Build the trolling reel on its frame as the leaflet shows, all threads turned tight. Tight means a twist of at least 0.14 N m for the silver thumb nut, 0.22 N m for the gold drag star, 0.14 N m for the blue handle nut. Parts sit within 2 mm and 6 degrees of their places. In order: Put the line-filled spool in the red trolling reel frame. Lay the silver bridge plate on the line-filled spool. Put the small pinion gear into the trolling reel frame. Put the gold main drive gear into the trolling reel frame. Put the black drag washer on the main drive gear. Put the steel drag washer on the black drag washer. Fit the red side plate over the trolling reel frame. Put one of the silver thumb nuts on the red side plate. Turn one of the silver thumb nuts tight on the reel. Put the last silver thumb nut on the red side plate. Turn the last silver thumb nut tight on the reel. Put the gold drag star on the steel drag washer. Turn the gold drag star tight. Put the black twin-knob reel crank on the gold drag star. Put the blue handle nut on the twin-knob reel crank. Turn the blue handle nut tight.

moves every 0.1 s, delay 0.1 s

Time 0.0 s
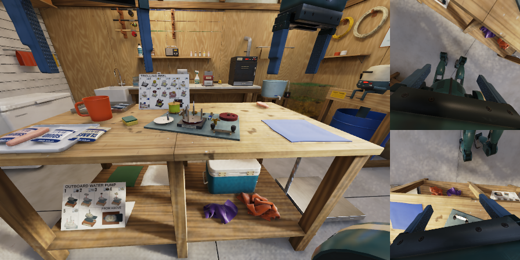C525 R555505331500600501406500466110e592486276 L468505303500600499594500535110e435478241 E480525

hold
R500498500 L500498500
R500494500e500494500 L500494500e500494500
R500489500e501488500 L500489500e500488500
R500484500e501483500 L500484500e499482499
R500479500e500480500 L500479500e500480500
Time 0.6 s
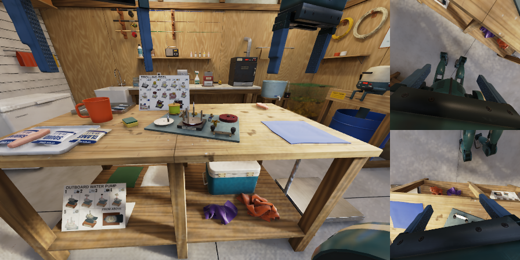C525 R555505331500600501406500466110e592486276 L468505303500600499594500535110e435478241 E480525

R500474500e498477500 L500474500e501479501
R500473500e497477500 L500474500e502479502
R500477500e498478500 L500477500e501479501
R500480500e500479500 L500479500e500479500
R500479500e500479500 L500479500e500479500
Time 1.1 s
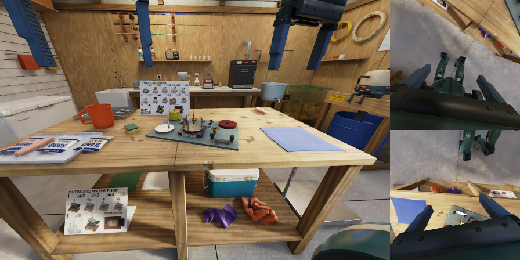C525 R555503330500600501406500466110e591486276 L468503303500600499594500535110e436478242 E480525

R500480500e501480500 L500480500e500479500
R500480500e500480500 L500480500e500479500
R500481500e501480500 L500480500e500479500
R500479500e500479500 L500479500e500479500
R500479500e500479500 L500479500e500479500
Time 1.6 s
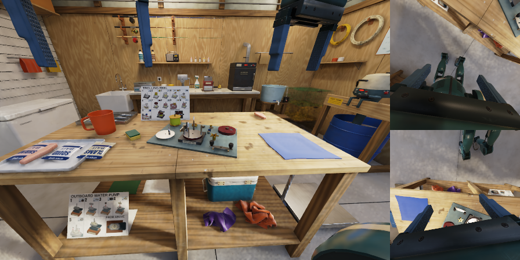C525 R555503330500600501406500466110e591486276 L468503303500600499594500535110e436478242 E480525

R500479500e500479500 L500479500e500479500
R500479500e500479500 L500480500e500479500
R500480500e500479500 L500480500e499479500
R500480500e500479500 L500480500e499479500
R500479500e500479500 L500479500e500479500
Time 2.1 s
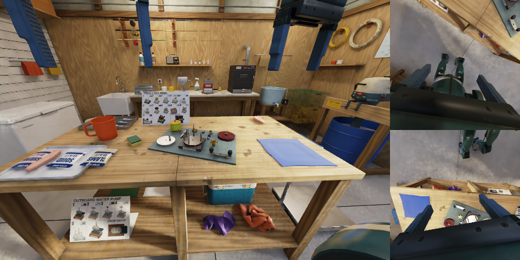C525 R555504330500600501406500466110e591487276 L468503303500600499594500535110e436479242 E480525

R500479500e500479500 L500479500e500479500
R500480500e501479500 L500480500e500479499
R500483500e502480500 L500483500e498479499
R500487500e503483500 L500487500e498481498
R500493500e502490500 L500493500e499489499
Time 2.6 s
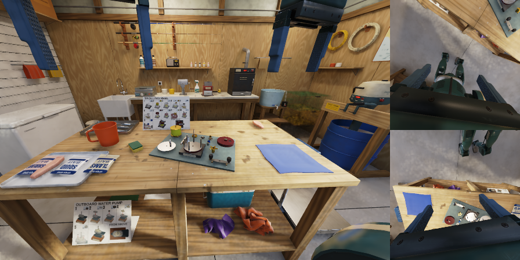C525 R555505330500600501406500466110e592486276 L468505303500600499594500535110e435478242 E480525

hold
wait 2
L500499500
hold
B503500502
B513500509
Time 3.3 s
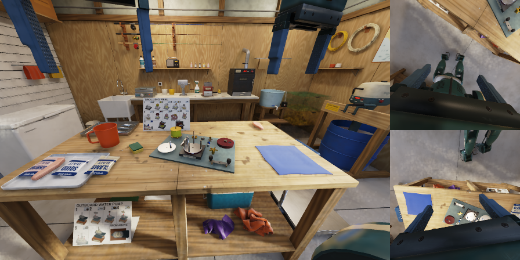C525 R555505330500600501406500466110e592486276 L468505303500600499594500535110e435478242 E480525

B528501519
B542502528
B553503534
B559504538
B561504540
